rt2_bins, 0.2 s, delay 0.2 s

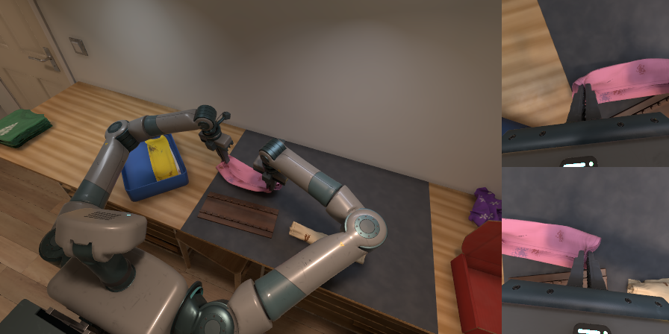R 607 -185 981, 25 3 -97, -13 -99 -7, 8. L 656 42 987, 22 -15 -96, -17 -98 11, 3. Base. Camera -41 -351 1820, 63 25 -74, 40 -92 3

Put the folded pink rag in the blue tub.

0 128 144 148 128 128 126 242 131 145 148 128 128 125 244 128 128 128
